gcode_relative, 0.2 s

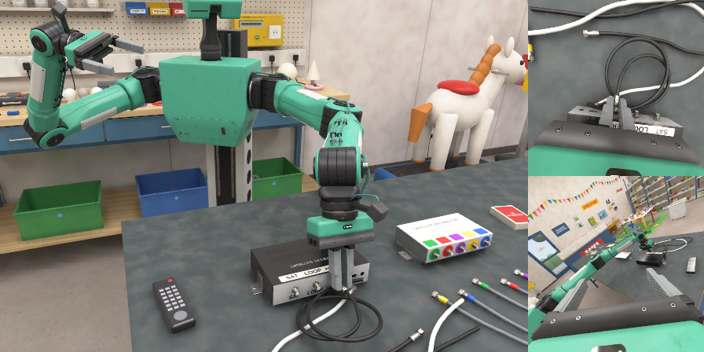R 564 -12 378, 4 98 -19, 95 -10 -31, 110. L 817 547 40, 27 13 -95, 58 -81 5, 11. Camera 1405 549 492, -89 -23 -40, -25 97 1

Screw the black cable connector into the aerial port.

T1 G91 G1 X0.0 Y0.4 Z0.0
T2 G91 G1 X-1.2 Y2.1 Z-1.1 A-12.5 B-7.9 C1.1 S7.5
